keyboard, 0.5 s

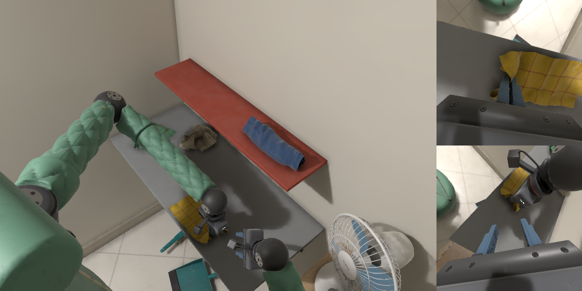R 71 1006 522, -35 76 55, 2 -58 82, 49. L -21 1130 639, -4 100 4, -62 -6 78, 4. Base. Camera 1164, 0 72 69, 100 0 0

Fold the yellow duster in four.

L> a21 r35 w24 k5 l4 x4
